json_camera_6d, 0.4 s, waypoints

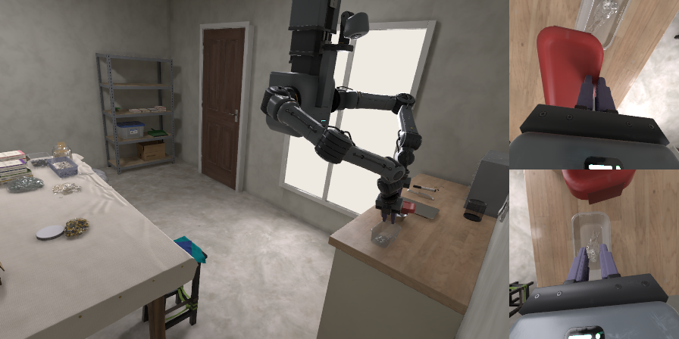R 581 214 1208, 28 76 59, 78 17 -60, 24. L 664 148 1328, -13 98 18, -84 -20 50, 11. Base. Camera 814, 8 -94 -34
{"right": {"position": [0.581, 0.214, 1.208], "rotation": [0.554, -0.628, 0.547, 0.783, 0.170, -0.599], "gripper": 0.024}, "left": {"position": [0.664, 0.148, 1.328], "rotation": [-0.524, 0.083, -0.848, -0.841, -0.205, 0.500], "gripper": 0.011}, "base": [0.000, 0.000, 0.000]}

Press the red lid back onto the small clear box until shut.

{"right": {"position": [0.539, 0.186, 1.148], "rotation": [0.741, -0.619, 0.261, 0.531, 0.302, -0.792], "gripper": 0.024}, "left": {"position": [0.658, 0.154, 1.334], "rotation": [-0.663, 0.168, -0.729, -0.742, -0.274, 0.612], "gripper": 0.000}, "base": [0.000, 0.000, 0.000]}
